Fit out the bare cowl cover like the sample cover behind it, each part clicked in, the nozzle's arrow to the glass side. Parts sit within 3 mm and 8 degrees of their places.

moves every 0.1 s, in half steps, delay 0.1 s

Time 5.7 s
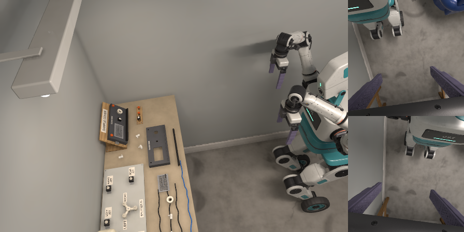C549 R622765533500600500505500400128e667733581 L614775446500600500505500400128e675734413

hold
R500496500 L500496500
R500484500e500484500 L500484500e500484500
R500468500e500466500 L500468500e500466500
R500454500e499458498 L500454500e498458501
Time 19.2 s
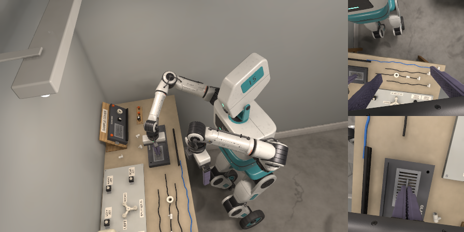C549 R443839468500600500401500487002e469749534 L503750386500600500539500408128e573710376

hold
R500496500
R500478500
R504458502
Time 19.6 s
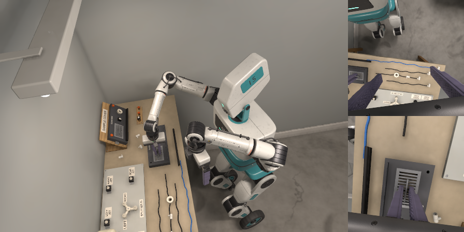C549 R443838468500600500401500487014e469749534 L504750386500600500539500408128e573710376

R525446511e519470523
R550446525500500500512e528464539
R567454535500502500500
R578462540
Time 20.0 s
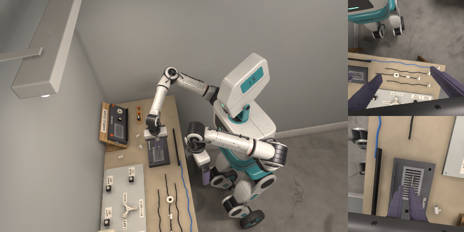C549 R450826471500600500401500487014e475742543 L504750386500600500539500408128e573710376

R578468540
R573472536502502499500
R558478529
R541486520e518492524
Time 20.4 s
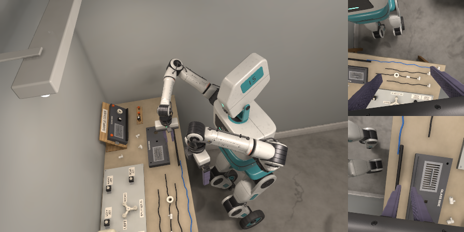C549 R465820479499600500401499488026e480740552 L504750386500600500539500408128e573710376

R520494510e511494512
Re502498503
hold
hold
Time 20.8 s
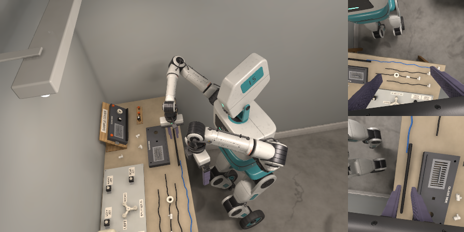C549 R470818482500600500401500488026e483739555 L504750386500600500539500408128e573710376

R502520499
R501540502
R500560503500498500500
R500574503e476540500
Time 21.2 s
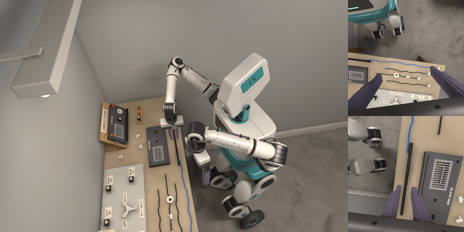C549 R471823482500600501401500488026e481741555 L504750386500600500539500408128e573710376

R500578500e473544497
R500572500
R500556500e483532497
R500540500e485536503
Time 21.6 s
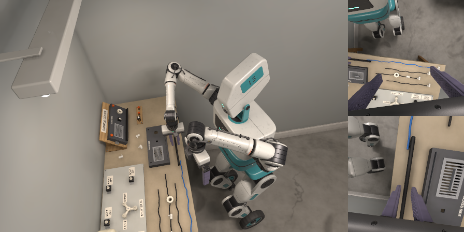C549 R470839482500600501401500488026e476749553 L503750386500600500539500408128e573710376

R500524500e491522501
R500512500
R500504500
hold
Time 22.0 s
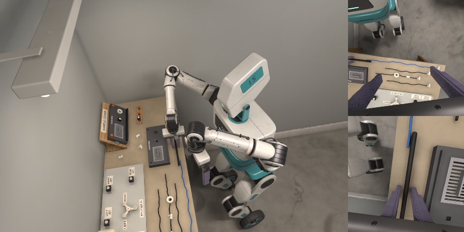C549 R470845482500600500401500488026e474753553 L503750386500600500539500408128e573710376

R500500500500500500473
hold
R500500500
hold
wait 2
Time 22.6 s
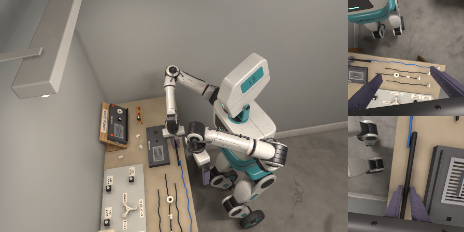C549 R470845482500600500401500487011e474754553 L504750386500600500539500408128e573710376

R500496500
R500476500
R496452501
R482430506
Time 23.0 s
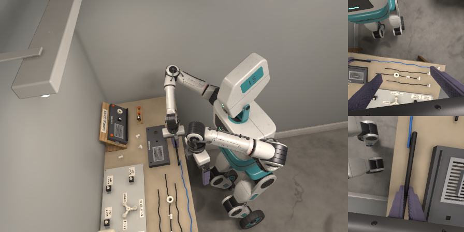C549 R470843482500600500401500488010e474753554 L503750386500600500539500408128e573710376

R465424513
R442450522500498500500
R426488527e504506512
R441518521e498510504
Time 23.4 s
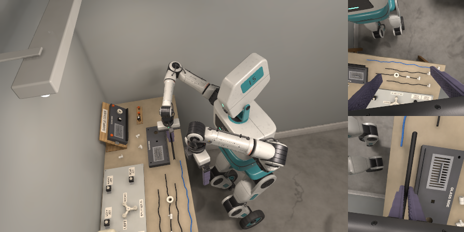C549 R463829485500600500401500487010e478751558 L504750386500600500539500408128e573710376

R467530512e494512499
R488522504
hold
hold
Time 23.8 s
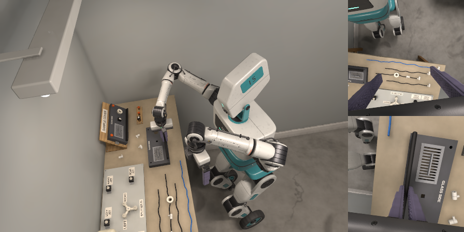C549 R454834488500600500401500487010e477753558 L503750386500600500539500408128e573710376

R500500500
hold
R500506500
R500512500
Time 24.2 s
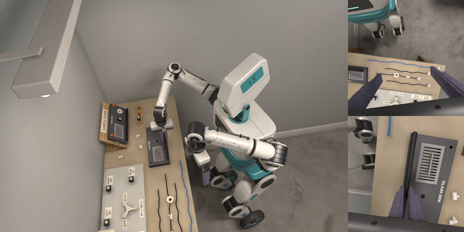C549 R454834488500600500401500487011e477753558 L504750386500600500539500408128e573710376

R500514500
R500514500
R500516500
R500518500
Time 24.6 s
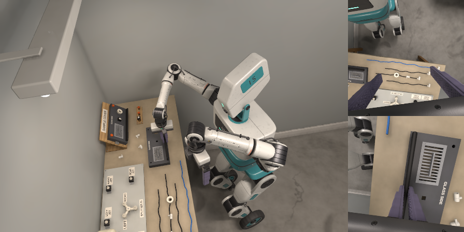C549 R454838488500600500401500487011e476754558 L504750386500600500539500408128e573710376

R500518500
R500522500
R500530500
R500534500
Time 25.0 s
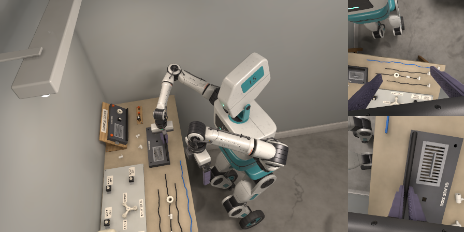C549 R454839488499600500401499487011e476755558 L504750386500600500539500408128e573710376

R500536500
hold
hold
R500518500
R500504500499500498512
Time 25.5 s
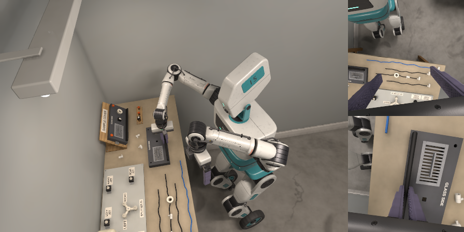C549 R454839488499600500401499487011e476755558 L504750386500600500539500408128e573710376

R500500500
hold
hold
R500496500
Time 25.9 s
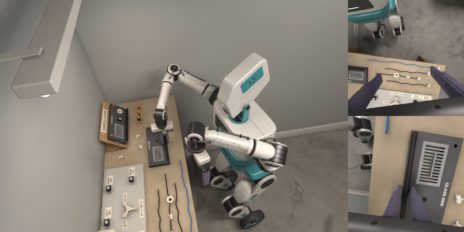C549 R454839488499600500401499487023e476755558 L504750386500600500539500408128e573710376

R500482500
R500462500e507482500
R500440500e511476502
R500424500e513472501
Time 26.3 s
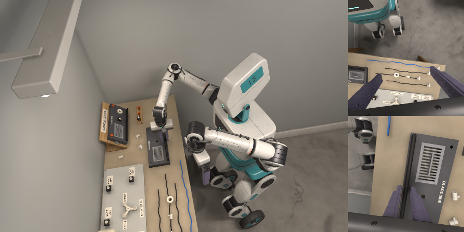C549 R454831488500600500401500487023e478752559 L504750386500600500539500408128e573710376

R500416500e513470498
R502414499
R502418499
R500426500
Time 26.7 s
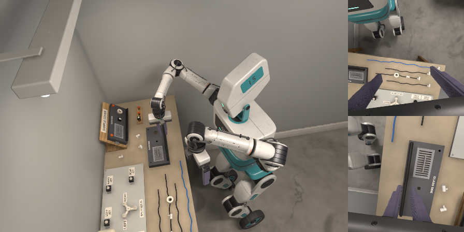C549 R454814488500600500401499487023e480747559 L504750386500600500539500408128e573710376

R500444500
R500460500
R500480500
hold
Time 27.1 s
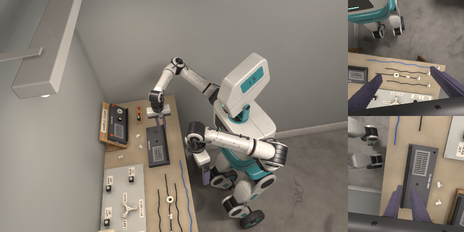C549 R454802488500600500401500487023e482743558 L504750386500600500539500408128e573710376

hold
B501500501
B508500511
B521501528
B531501542
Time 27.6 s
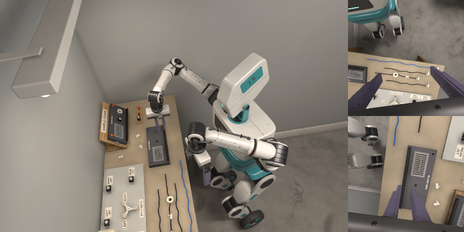C549 R452802485499600500401499484023e479743556 L504750384500600500541500409128e573710375

L495504494 B533501544
R499500498 B525501533
B511500515
R504498505 L504498505
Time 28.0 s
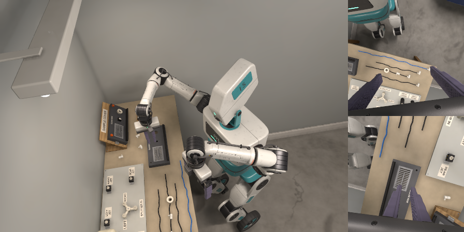C549 R439803464500600500404500473023e458743538 L502750369500600500551500414128e573710370

hold
hold
hold
hold
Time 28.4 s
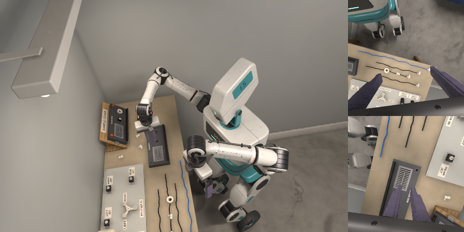C549 R440803465500600500404500473023e458743538 L503750370500600500551500414128e573710370

hold
hold
hold
R506508481500502500531 L514500495e511506485
R512516459 L529500489e523514471
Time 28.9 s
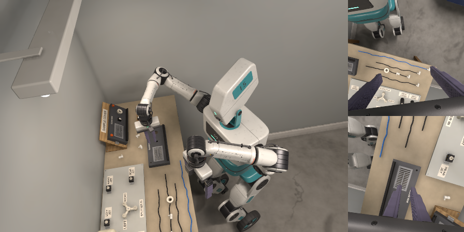C549 R440803465500600500404500474023e457743537 L503750370500600500551500414128e574711369

R519522437500502500500 L542502482e533518464
R523528422500504500500 L549500482e535520463
R525532415500506500500 L541498485e529522464
R526532412500506500500 L529500489e517520473
